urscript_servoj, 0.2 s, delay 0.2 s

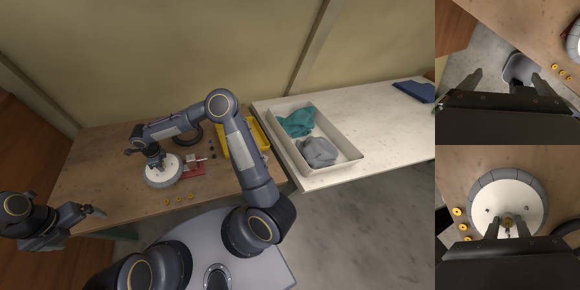R joints -17 63 33 81 -51 67 -15, 454 94 885, 0 -1 -100, 99 -12 0, 36. L joints 0 -15 -17 129 -27 62 16, 252 338 991, 0 0 -100, 36 -93 0, 110. Torso joints 503. Base. Camera 40 -27 1508, 55 -23 -80, -38 -92 0
servoj([-0.2943, 1.0924, 0.5843, 1.4146, -0.8818, 1.1740, -0.2534]) # right
rq_move(172) # right
servoj([-0.0019, -0.2548, -0.3018, 2.2434, -0.4670, 1.0771, 0.2787]) # left
rq_move(0) # left
set_torso([0.503])
set_base([0.000, 0.000, 0.0000])

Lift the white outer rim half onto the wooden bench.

servoj([-0.2925, 1.0816, 0.5898, 1.4167, -0.8753, 1.1774, -0.2564]) # right
rq_move(254) # right
